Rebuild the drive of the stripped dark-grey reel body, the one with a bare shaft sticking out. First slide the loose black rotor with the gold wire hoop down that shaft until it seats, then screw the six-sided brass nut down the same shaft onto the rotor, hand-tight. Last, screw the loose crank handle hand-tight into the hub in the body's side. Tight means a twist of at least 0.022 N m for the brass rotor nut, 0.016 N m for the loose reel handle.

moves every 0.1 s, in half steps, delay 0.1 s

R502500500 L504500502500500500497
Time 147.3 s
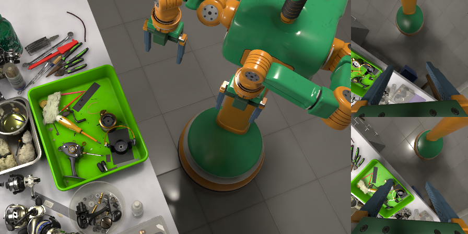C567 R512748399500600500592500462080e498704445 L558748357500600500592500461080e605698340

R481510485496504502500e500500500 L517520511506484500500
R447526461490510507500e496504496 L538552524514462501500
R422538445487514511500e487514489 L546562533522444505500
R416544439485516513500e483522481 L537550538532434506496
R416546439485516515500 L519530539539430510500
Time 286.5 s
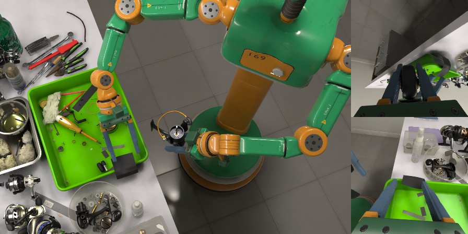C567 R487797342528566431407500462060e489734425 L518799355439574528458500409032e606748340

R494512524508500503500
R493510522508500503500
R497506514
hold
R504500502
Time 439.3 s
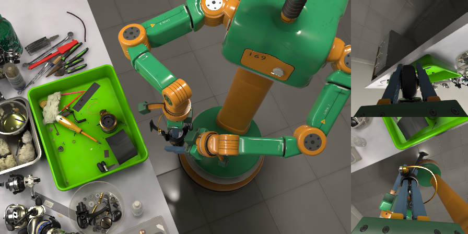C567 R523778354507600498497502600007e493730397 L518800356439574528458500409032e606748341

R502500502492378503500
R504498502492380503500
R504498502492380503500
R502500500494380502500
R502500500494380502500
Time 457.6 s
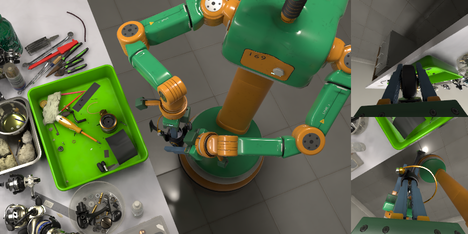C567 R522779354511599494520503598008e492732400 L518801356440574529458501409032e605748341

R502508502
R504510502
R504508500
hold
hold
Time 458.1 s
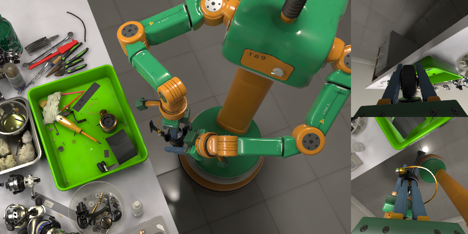C567 R522780354511599494520503598008e492732400 L518801356440574529458501409032e605749341

L502492502
hold
R502502502498488500500
R502504502496470502500
R502504502494456502500
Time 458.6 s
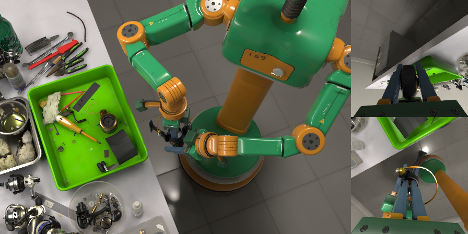C567 R522780354511599494514504599008e492732401 L518801356440574529458501409032e605748341

R504504500494452502500
R504504500496452504500
R504504500496452504500
R502504502494452502500
R502504502494452502500
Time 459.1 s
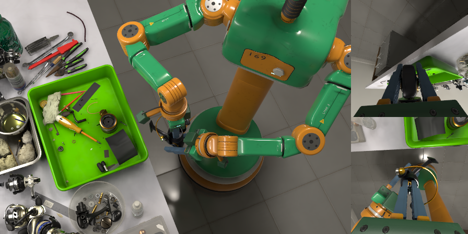C567 R522780354511599495472508596008e492732400 L518801356440574529458501409032e605749341

R502506502494452504500
R504504500494452504500
R504504500494452502500
R504504500496452502500
R502506500496452502500
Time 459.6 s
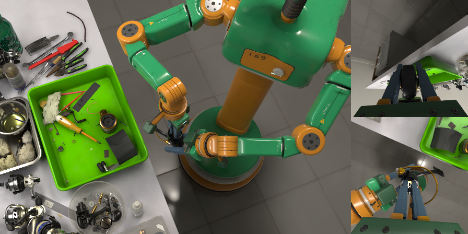C567 R522780354511599494434512574008e492732401 L518801356440574529458501409032e605749341

R502504500494452502500
R502504502494452502500
R504504502494452504500
R504506500494452504500
R504504500494452502500
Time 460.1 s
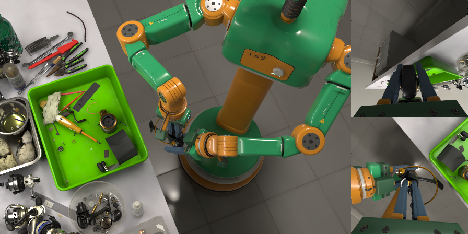C567 R522780354511599495409512539008e492732401 L518801356440574529458501409032e605749341

R502504500494452502500
R502504500494452502500
R502506500494452502500
R504504500494452502500
R504504500494452504500
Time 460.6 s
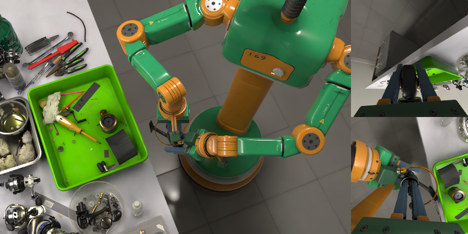C567 R522780354511599494401511497008e492732401 L518801356440574529458501409032e605749341

R504504500494452504500
R504506500494452502500
R504506502496452502500
R504504502496464502500
hold
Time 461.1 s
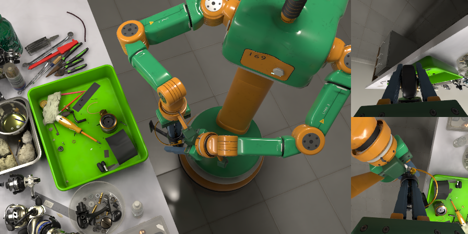C567 R522780354511599495411507456008e492732401 L518801356440574529458501409032e605749341

hold
R504506502500498500500
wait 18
R504508502
hold
hold
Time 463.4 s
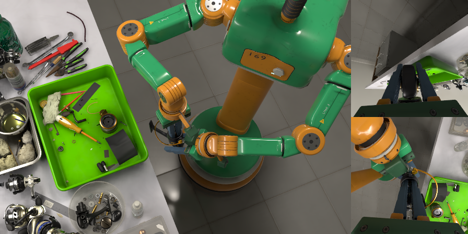C567 R522780354511599494413507452008e492732401 L518801356440574529458501409032e605749341

R504508502
R504508502500492500500
R504508502498478502500
R504508502496466502500
R504508502496460502500
R504508502496460502500
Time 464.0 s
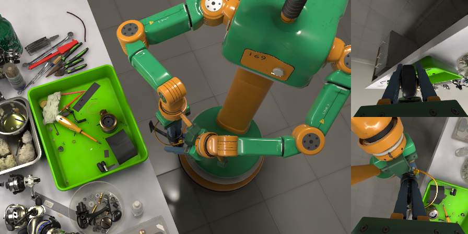C567 R522780354511599494420505440008e492732401 L518801356440574529458501409032e605749341

R504508502496462502500
R506508502496462502500
R506508502496460502500
R506508502496460504500
R504508502496460504500
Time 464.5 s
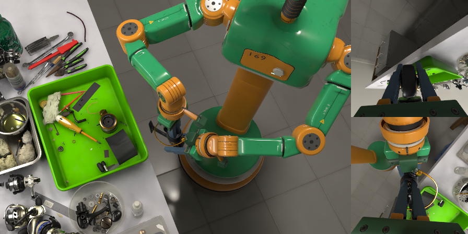C567 R522780354511599494445501417007e492732401 L518801356439574529458501409032e605749341

R504508502498470502500
R504508502500484500500
hold
hold
hold
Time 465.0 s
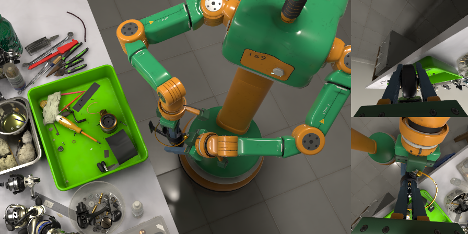C567 R522781354511599494464499407007e492732401 L518801356440574529458501409032e605749341

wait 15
R506508502500504500500
R504508502502528498500
R504506502506556498500
R504506502508572495500
R504506502508576495500
R504506502508576495500
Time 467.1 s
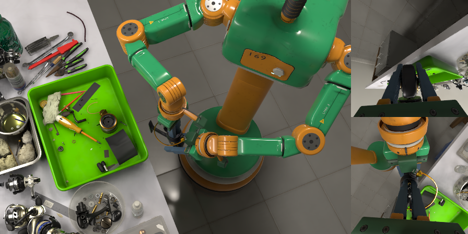C567 R522780354511599494435503424007e492732401 L518801356440574529457501410032e605749341

R506504502508576495500
R506504502508578495500
R506506502508578495500
R504506502508576495500
R504506504506576498500
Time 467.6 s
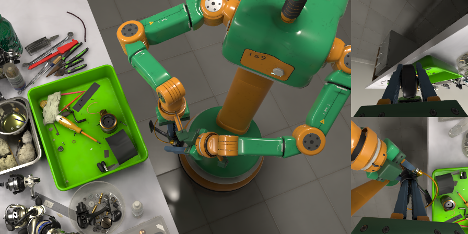C567 R522780354511599495402510484007e492732401 L518801356439574529457500410032e605749341

R504504504508576497500
R506504504508572495500
R506506502504548498500
R506506502502520500500
hold
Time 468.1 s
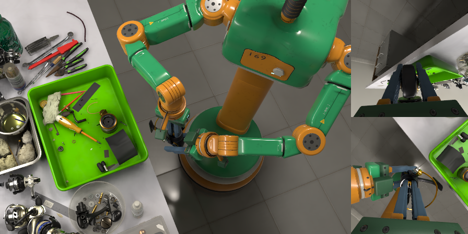C567 R522780354511599494411512544008e492733401 L518801356439574529457500410032e605749341

hold
hold
R506502504
R504498504
R504496504
R504494504
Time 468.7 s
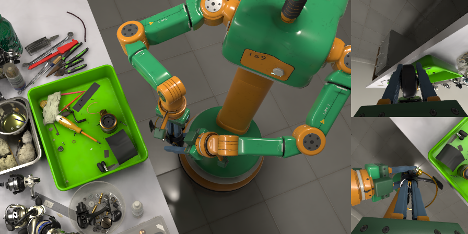C567 R522780354510599494412512545007e492733401 L518800356439574529457500410032e605749341

hold
hold
hold
hold
hold
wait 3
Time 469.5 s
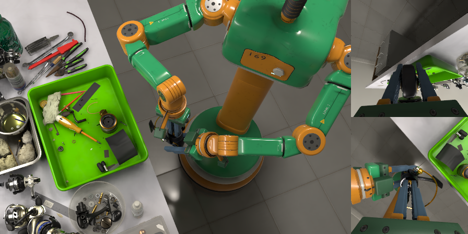C567 R522779355511599494412512545008e492733401 L518801356440574529457501410032e605748341

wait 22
R504498500
R504496500
R506494500
R506494500
R508494497500500502500
hold
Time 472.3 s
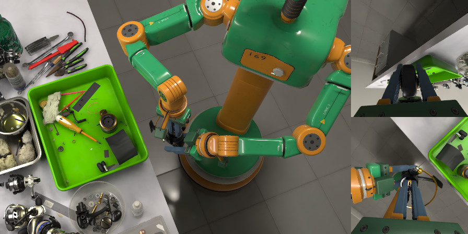C567 R522779354510599495412512545008e492732400 L518800356439574529457501409032e605748341

R508496497502500504500
R508496499502500506500
R508496499502500506500e503492488
R508496499502500506500e503484486
R506496500502500506500e503488488
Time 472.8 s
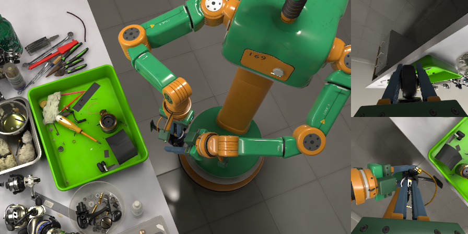C567 R523778354507600496411508546008e493732397 L518800356439574529457501409032e605748341

R506498498502500506500e505490486
R508498497502500506500e505490486
R508498499502500506500e505488486
R506496500500500506500e505490488
R506496500500500504500e503494492
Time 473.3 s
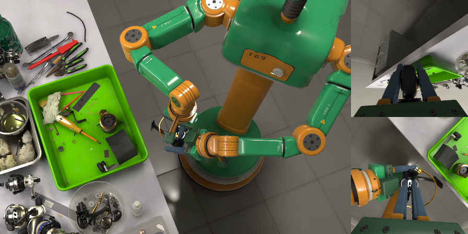C567 R524778353501600499411501546008e494728394 L518801356439574529457501409032e605749341

hold
R502500502
R500500502
hold
R502498502
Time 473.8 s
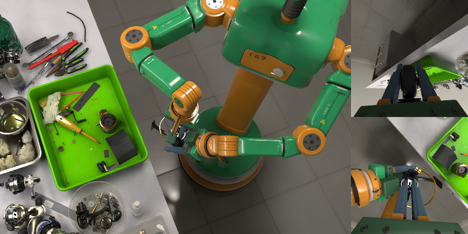C567 R524778353499600500411500546007e495728393 L518801356440574529457501410032e605749341

hold
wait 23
R502502502
R504508502
R504512502
R504510502
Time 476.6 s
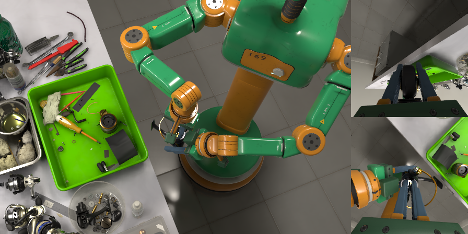C567 R524779354500600500411500546007e494728394 L518801356440574529457501410032e605749341

R502508502
hold
hold
R504506502
R504506502500494500500
R504506502500476500500
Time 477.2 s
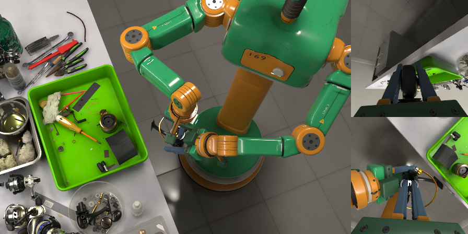C567 R524780354499600499411500546007e494728394 L518801356440574529457501410032e605749341

R504506502500458500500
R504506502500452500500
R504506502500452500500
R504508502502452500500
R504508502502452500500
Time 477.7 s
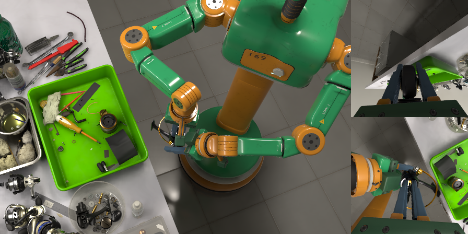C567 R524780354499600499401500510008e494728394 L518801356440574529457501410032e605749341

R502506502500450500500
R502506502500450500500
R504508502500452500500
R504508502502452500500
R504506502502452500500
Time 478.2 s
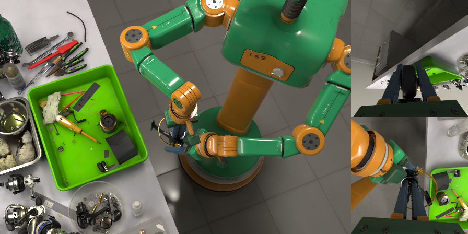C567 R524780354500600499404499471007e494728394 L518801356440574529457501409032e605749341

R502506502500452500500
R502508502500452500500
R504508502500452500500
R504506500500452502500
R504504502500450502500
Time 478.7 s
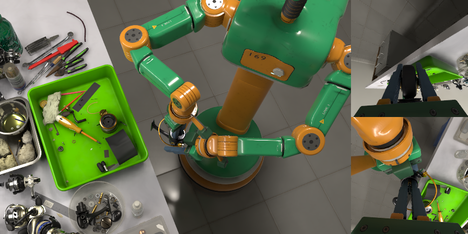C567 R524780354500600499425499434007e494728394 L518801356440574529457501409032e605749341

R504506502502450500500
R502506502502452500500
R502506502500452500500
R502506502500458500500
R502506502500476500500
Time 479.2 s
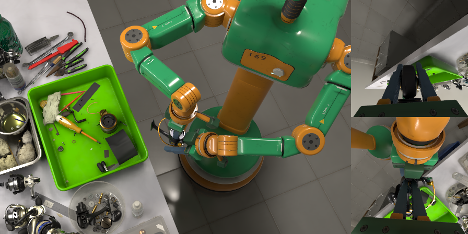C567 R524780354500600499461499408008e494728394 L518801356440574529458501409032e605749341

hold
R502506500
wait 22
R502508502
R502510502
hold
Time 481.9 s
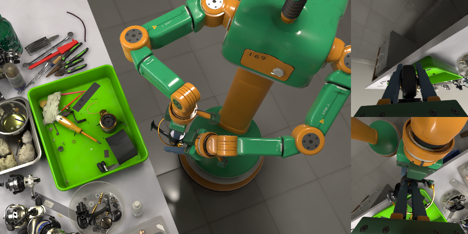C567 R524780354500600500470500404008e494728394 L518801356440575529458501409032e605749341

R502510500
hold
R502510502500492500500
R502510502500478500500
R502512502500466502500
R502510500498462502500
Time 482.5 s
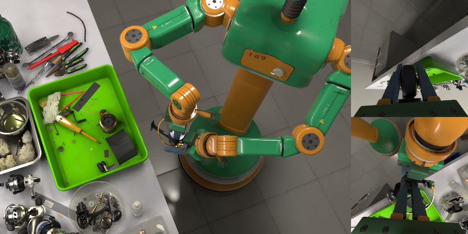C567 R524781354500600500477500403008e494728394 L518802356440575529458501409032e605749341

R502510500500460500500
R502510502500460500500
R502510502500460500500
R502512502500460502500
R502512502500470502500
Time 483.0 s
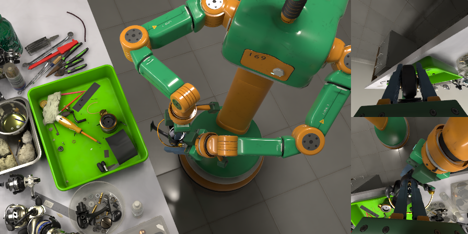C567 R524781354500600500512500401007e494728394 L518802356439574529458501409032e605749341

R502510502500484500500
hold
hold
hold
hold
